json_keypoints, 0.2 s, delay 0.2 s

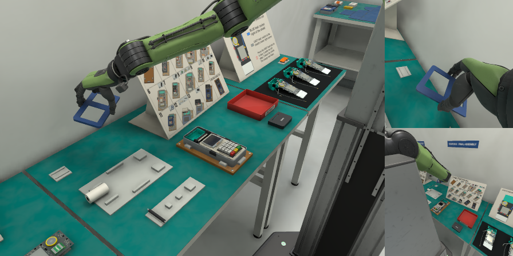R 438 -643 988, -2 -27 -96, 53 -82 22, 78, tips 15 0 124, 24 93 126, 6 93 125, -10 43 56. Base. Camera 791 93 1443, -59 -57 -57, -70 71 0
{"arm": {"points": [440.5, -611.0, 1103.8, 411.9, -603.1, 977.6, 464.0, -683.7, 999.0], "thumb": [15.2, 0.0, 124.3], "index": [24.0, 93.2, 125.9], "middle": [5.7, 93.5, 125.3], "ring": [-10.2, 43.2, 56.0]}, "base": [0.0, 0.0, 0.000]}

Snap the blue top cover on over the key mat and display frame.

{"arm": {"points": [418.8, -573.8, 1091.4, 389.8, -581.6, 967.9, 448.1, -639.1, 986.4], "thumb": [15.5, 18.6, 124.4], "index": [22.9, 82.8, 126.6], "middle": [6.2, 85.1, 124.8], "ring": [-10.2, 43.3, 56.0]}}
